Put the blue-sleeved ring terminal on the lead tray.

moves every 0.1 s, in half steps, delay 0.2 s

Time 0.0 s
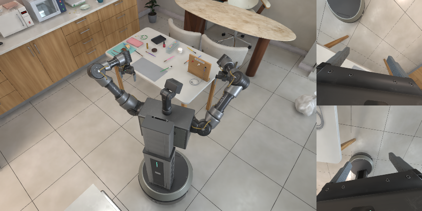C551 R622809547500600500593500464110e621734484 L428790554500600500407500536110e390721502

hold
B500500498
B500500493
B500500485
B500500477
R503500497 B500500470
B500500463
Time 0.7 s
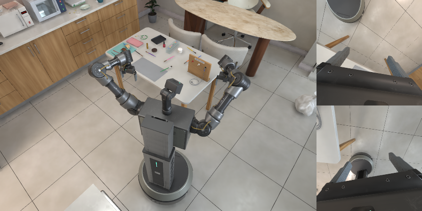C551 R625809544500600500592500462110e622734482 L431790556500600500408500538110e391721504

L502500500 B500500456
B500500449
B500500444
L502498500 B500500438
R502500498 L502498500 B500500434
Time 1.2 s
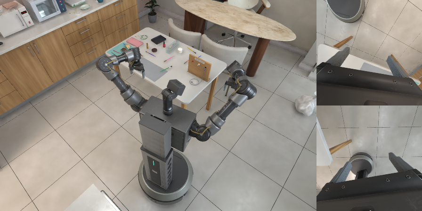C551 R639809523500600500585500448110e626734464 L449790566500600500415500552110e401721518

B500500428
L502500500 B500500424
B500500421
B500500418
R500500498 B500500416
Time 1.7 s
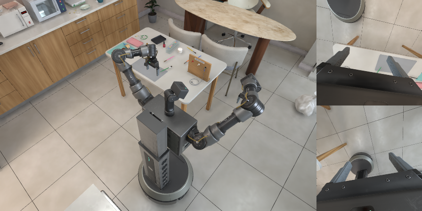C551 R655809485500600500570500428110e627734432 L482790574500600500431500572110e422721540

B500500413
B500500412
B500500413
B500500412
B500500414
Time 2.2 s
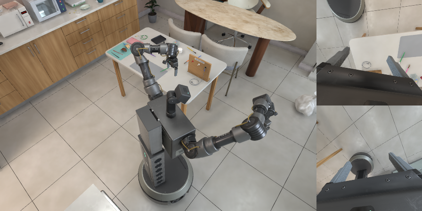C551 R660809436500600500544500410110e618734394 L523790574500600500456500590110e455721559

B500500415
B500500417
B500500421
B500500425
B500500428
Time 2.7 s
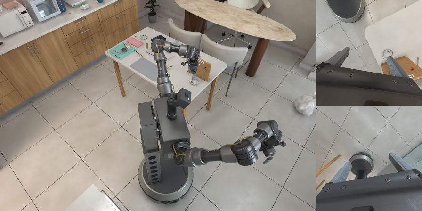C551 R651809392500600500517500402110e596734360 L558790562500600500483500598110e493721568

B500500432
B500500437
R500500502 B500500444
L498500502 B500500450
B500500456
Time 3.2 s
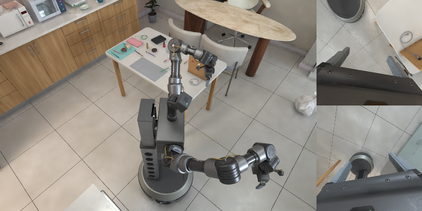C551 R631809352500600500490500401110e571734338 L588790542500600500510500599110e525721565

B500500463
B500500470
B500500477
R502500502 L498500502 B500500484
B500500492
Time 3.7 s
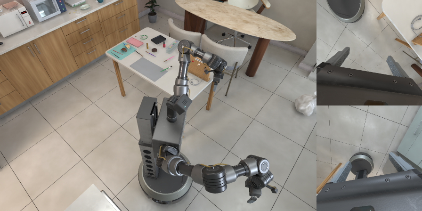C551 R617809335500600500476500403110e555734328 L601790529500600500524500597110e543721560

B498500497
R500498502 B494500496
B488500492
B482500487
B476500482
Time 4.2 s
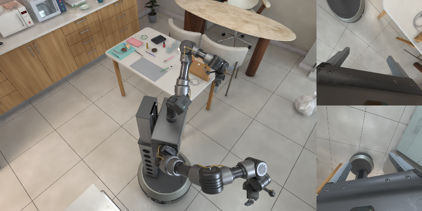C551 R614809333500600500473500404110e550734327 L602791527500600500527500596110e545721559

B470501477
R496498499 B465501473
B459501470
B453501467
L496498501 B449502463
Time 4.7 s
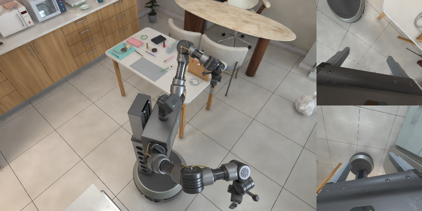C551 R589809328500600500466500406110e529734328 L594790523500600500534500594110e541721560

R496498501 B445502459
B440502456
B437503455
B433503451
L498500500 B430503449
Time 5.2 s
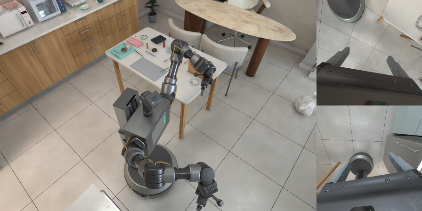C551 R550809326500600500454500411110e487734334 L579790518500600500546500589110e530721562

B427503448
B427504446
B424504444
B423504444
B423504445
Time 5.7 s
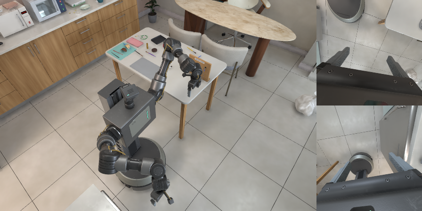C551 R486809332500600500437500423110e432734351 L555790514500600500564500577110e518721567

B423504444
B423504445
R500500500 B425504445
B426504446
B429504448
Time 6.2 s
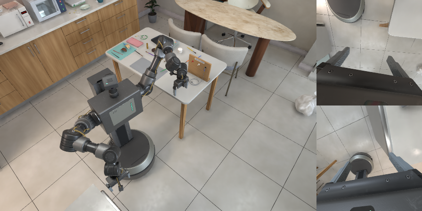C551 R426809352500600500422500437110e377734381 L530790516500600500578500563110e505721575

B430504451
B434504453
B438503457
B440503458
B444503460
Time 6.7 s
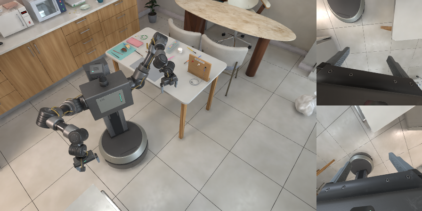C551 R376809380500600500412500453110e332734418 L509790522500600500588500547110e495721584

R500498502 L500500502 B450502464
B454502468
B459502472
B465502475
R502502498 B470501481
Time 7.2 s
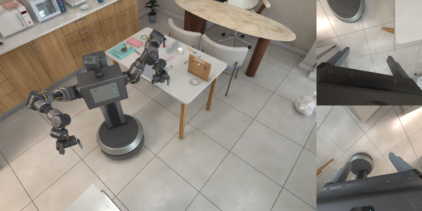C551 R343809407500600500406500466110e304734452 L494790529500600500594500534110e488721593

B477501486
R505502497 L502500502 B483501490
B489501492
B494501496
R500500498
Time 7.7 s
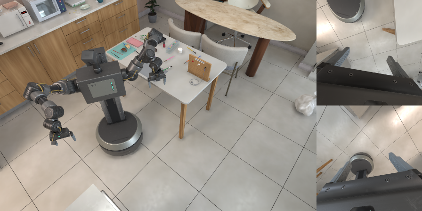C551 R329809421500600500404500472110e291734471 L487790534500600500596500528110e485721598

hold
hold
hold
hold
hold
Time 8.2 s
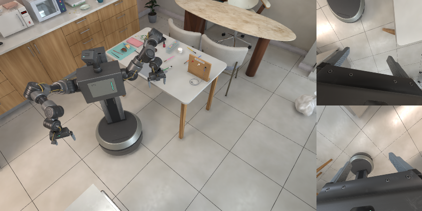C551 R329809421500600500404500472110e291734472 L487790534500600500596500528110e485721599

hold
hold
L510504510502502500500 B500500500
L525512521506504499493
L550524538514506497500e493494497
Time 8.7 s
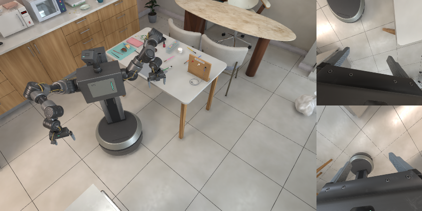C551 R328809422500600500404500472110e290734473 L487790534500600500596500528110e485721599

L570532554519508496487e484488493
L585536565521510495500e491490490
L589538568523512495494e502496483
L592542571525512492500e496490472
L593542573527514492493e498494466
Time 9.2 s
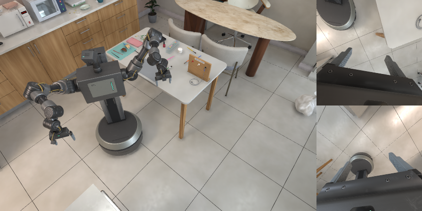C551 R328809421500600500404500472110e290734473 L502797545503599513598494521091e484720598

L592538571527514492500e510502465
L592538571529514491493
L595540573529514491500
L592540571529514491492
L595538573531516491500
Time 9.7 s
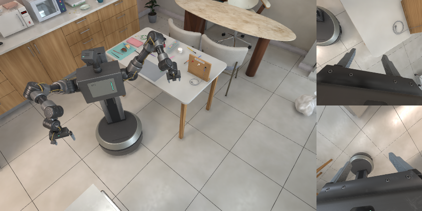C551 R328809422500600500404500472110e290734473 L525807563511593534599486507077e487721591

L593538573533516490491
L592538571535518490500e534528443
L592536569535518490492e530528434
L589534568537518490500e533536437
L584532563535518490491
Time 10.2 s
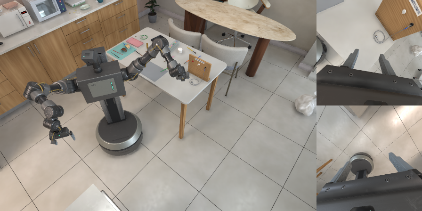C551 R328809422500600500404500472110e290734473 L549817581523580556597480489054e496728581

L582530561535520492500
L579528558537520491492
L572526553537520490500
L567524548535520490491
L562520545535520490500
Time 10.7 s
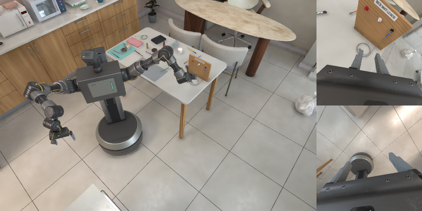C551 R328809422500600500404500472110e290734473 L569825597537558573593480468035e505739568

L557518542537518490500
L552518537537518490500
L546516532535520492500
L541512527535520492500
L534510525535520490500e520572469
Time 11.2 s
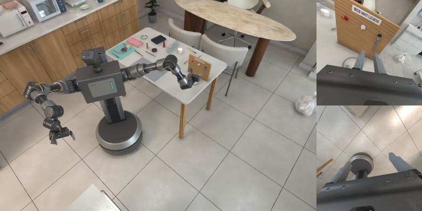C551 R328809422500600500404500472110e290734473 L582829607551534579586485451026e514756560

L530508522535518490500e518574469
L524506517531518493500e513566475
L517504511523512495500e509550486
L508502506516508496500
hold
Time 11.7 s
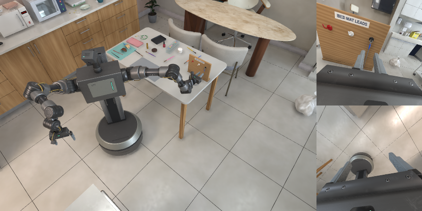C551 R328809421500600500404500472110e290734473 L591832613566505575575498434026e519773553

L500500500504502499500
hold
hold
hold
L506498509498500500494
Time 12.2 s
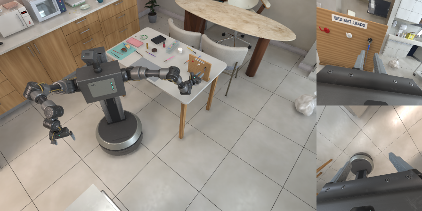C551 R328809422500600500404500472110e290734473 L592832613568500574574500432026e520778552

L512496518
L524496531e512500542
L532496542e515500564
L530498542e514504562
L523498530e508502545
L516498515e504500526
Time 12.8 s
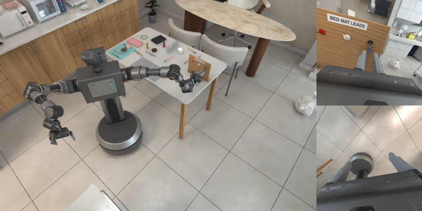C551 R328809421500600500404500472110e290734472 L595831618567500574574500433020e521778560

L508500508e502500518
L503500505e503504514
hold
hold
L500498498500500500480
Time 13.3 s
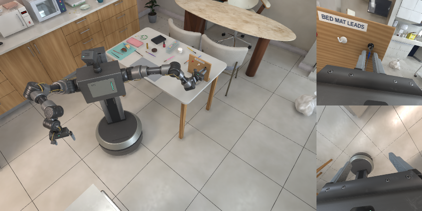C551 R328809421500600500404500472110e290734473 L600831623568500574574500432020e523778567

hold
hold
hold
hold
hold
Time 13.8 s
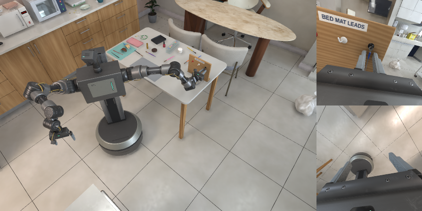C551 R328809422500600500404500472110e290734473 L600831623567500574574500433020e523778568

hold
hold
L500500500498500500500
L498498498493500506500
L495496495485500514500
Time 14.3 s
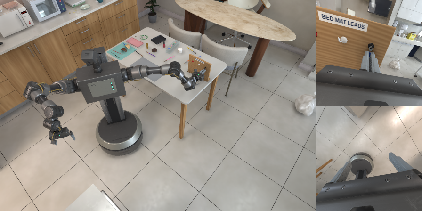C551 R328809422500600500404500472110e290734473 L600831623567500574574500433004e523778568

L492496492478500519500
L490498490473500525500
L490498490471500527500
L490496490469500528500
L490496490469500528500
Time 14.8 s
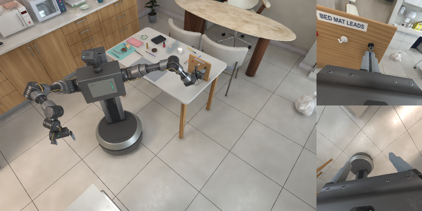C551 R328809422500600500404500472110e290734473 L599831622566522572574500432004e520766570

L490494490469500528500
L491490490469500528500
L491488490471500527500
L492484492471500525500
L492482492472500523500
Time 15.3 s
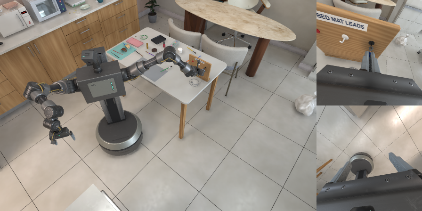C551 R328809422500600500404500472110e291734473 L596829619557554562574500432004e513750580

L491480490476500522500
L489478488480500519500
L486472483480500519500
L481466480480500519500
L481464478483500516500
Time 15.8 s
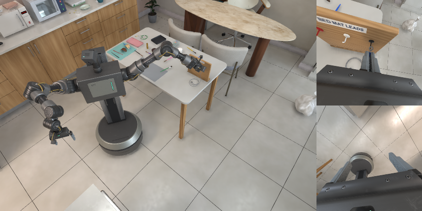C551 R328809422500600500404500472110e290734473 L594824617544576548574500432004e508742588

L481470482488498511500
L489482488493498506500
L495494495497500503500
hold
hold
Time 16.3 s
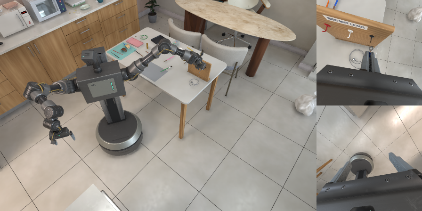C551 R328809421500600500404500472110e290734473 L590818612536585539574500433004e504738589

hold
L488500509498500502500
L474502522495500505500e486488520
L453504544488500511500e473478543
L434504560485500514500
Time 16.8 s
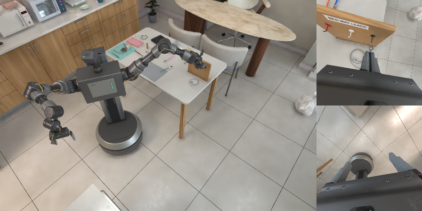C551 R328809421500600500404500472110e290734473 L589818613535586538574500432004e504737590

L420504572481500517500
L413508577480500519500
L415506577480500519500
L415506575480498519500
L416506573482498519500
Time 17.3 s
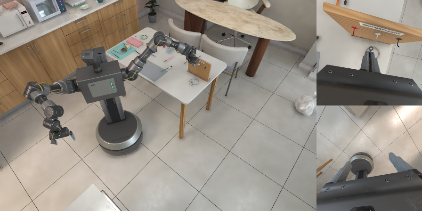C551 R328809422500600500404500472110e290734473 L571820629524594525574499432004e494732606

L423504567483500516500
L440504553487500513500
L463502533490500510500
L481500517
hold
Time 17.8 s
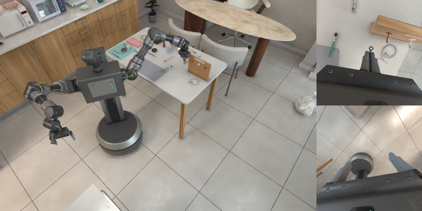C551 R328809422500600500404500472110e290734473 L553821645511599511574499433004e484730622

hold
hold
L500500500
B499500501
B493500503
B483500507
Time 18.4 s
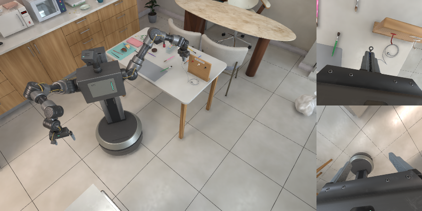C551 R328809422500600500404500472110e290734473 L551821647509599510574500433004e483731623

B471500512
B461499518
B452499522
R501498504 L499500504 B444499525
B438498526
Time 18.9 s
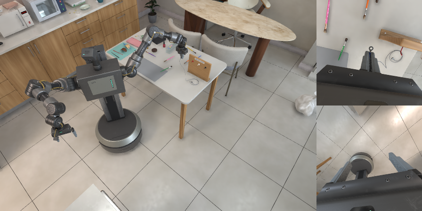C551 R330809430500600500405500469110e291734481 L546821662508599510576500435004e479731636

B434498529
B430498529
L499500504 B430498528
B432498529
B435498527
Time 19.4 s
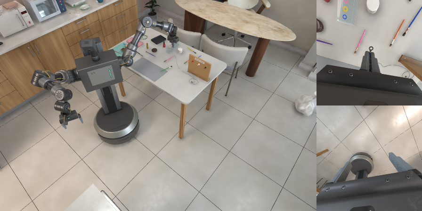C551 R334809459500600500408500460110e290734505 L526821711507599511582500443004e462731678

B440499524
B446499522
B454499520
B463499517
L503500495 B474499510
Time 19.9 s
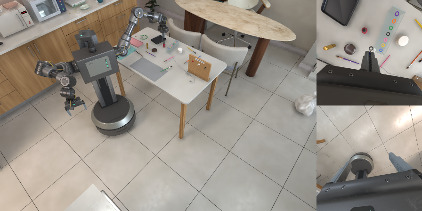C551 R334809486500600500412500452110e286734529 L504821754507599511587500450004e441731718

B485500505
R501504494
hold
hold
hold
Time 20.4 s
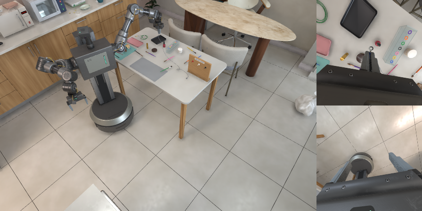C551 R334809499500600500415500448110e285734538 L492821774506599511589500454004e432731733

hold
hold
hold
hold
hold
